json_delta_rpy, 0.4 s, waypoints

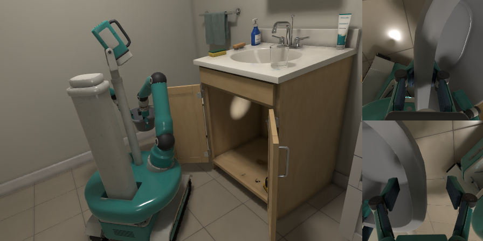R 412 82 455, 19 19 -96, -81 -53 -26, 75. L 473 227 459, 21 -24 -95, 53 -79 32, 17. Camera -986 -673 1185, 85 30 -43, 26 -96 -14

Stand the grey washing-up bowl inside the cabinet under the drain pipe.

{"right": {"position": {"x": 0.3, "y": 0.2, "z": 0.1}, "grip": 0.36}, "left": {"position": {"x": -0.1, "y": -0.2, "z": 1.4}, "rotation": {"roll": -0.5, "pitch": -0.3, "yaw": 0.0}, "grip": 0.00}}
